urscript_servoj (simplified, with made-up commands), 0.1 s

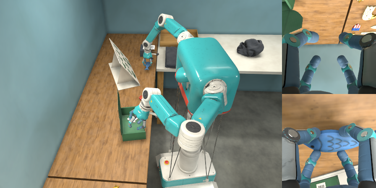R joints 50 90 -115 73 134 -31 -62, 245 -695 876, 0 0 -100, 88 47 0, 43, tips 0 -27 123, 29 0 123, 0 29 123, -30 0 123. L joints 79 74 -69 129 74 -79 21, 438 254 1167, 42 0 -91, -52 81 -25, 46, tips 0 29 123, 30 0 123, 0 -30 123, -30 0 123. Torso joints 594. Base. Camera 462 1056 2102, -6 -74 -67, -99 11 -4
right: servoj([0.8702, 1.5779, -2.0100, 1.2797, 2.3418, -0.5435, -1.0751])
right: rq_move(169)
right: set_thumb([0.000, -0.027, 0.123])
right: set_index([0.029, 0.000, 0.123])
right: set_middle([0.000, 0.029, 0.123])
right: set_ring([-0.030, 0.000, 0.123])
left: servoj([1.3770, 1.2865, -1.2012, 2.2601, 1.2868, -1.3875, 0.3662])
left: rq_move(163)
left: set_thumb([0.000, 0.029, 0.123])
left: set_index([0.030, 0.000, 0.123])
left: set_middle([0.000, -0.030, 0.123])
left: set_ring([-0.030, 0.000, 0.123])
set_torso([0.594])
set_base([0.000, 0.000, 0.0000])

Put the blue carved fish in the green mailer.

right: servoj([1.0339, 1.6607, -2.0954, 1.4626, 2.1325, -0.5442, -0.7896])
right: rq_move(199)
right: set_thumb([0.000, -0.013, 0.117])
right: set_index([0.007, 0.000, 0.114])
right: set_middle([0.000, 0.007, 0.114])
right: set_ring([-0.009, 0.000, 0.115])
left: servoj([1.3765, 1.2865, -1.2013, 2.2591, 1.2869, -1.3867, 0.3651])
left: rq_move(162)
left: set_thumb([0.000, 0.029, 0.122])
